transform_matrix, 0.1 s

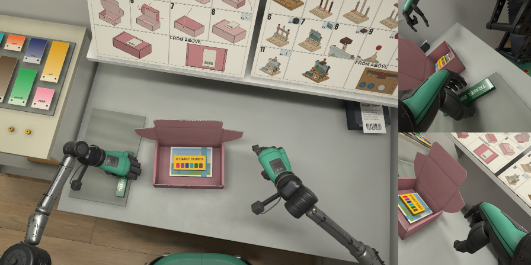R 519 -160 994, 25 10 -96, 89 36 27, 41, tips 15 8 124, 15 85 125, 6 44 74, -10 40 66, -21 39 60. L 498 278 827, -6 -3 -100, 12 99 -4, 54, tips 15 -12 124, 21 -81 125, 4 -82 125, -13 -82 122, -28 -84 109. Base. Camera 286 15 2018, 30 1 -95, 3 -100 0
right matrix: -0.374 0.893 0.248 0.519 0.927 0.361 0.098 -0.160 -0.002 0.267 -0.964 0.994; gripper: 0.041; thumb: 0.015 0.008 0.124; index: 0.015 0.085 0.125; middle: 0.006 0.044 0.074; ring: -0.010 0.040 0.066; little: -0.021 0.039 0.060
left matrix: -0.991 0.117 -0.058 0.498 0.119 0.993 -0.029 0.278 0.054 -0.036 -0.998 0.827; gripper: 0.054; thumb: 0.015 -0.012 0.124; index: 0.021 -0.081 0.125; middle: 0.004 -0.082 0.125; ring: -0.013 -0.082 0.122; little: -0.028 -0.084 0.109
base: 0.000 0.000 0.000

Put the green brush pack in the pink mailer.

right matrix: -0.374 0.893 0.248 0.519 0.927 0.362 0.098 -0.159 -0.003 0.267 -0.964 0.994; index: 0.015 0.086 0.125
left matrix: -0.992 0.117 -0.057 0.498 0.118 0.993 -0.029 0.278 0.053 -0.036 -0.998 0.827; gripper: 0.037; thumb: 0.015 -0.023 0.124; index: 0.021 -0.071 0.125; middle: 0.004 -0.071 0.125; ring: -0.013 -0.072 0.122; little: -0.028 -0.074 0.109
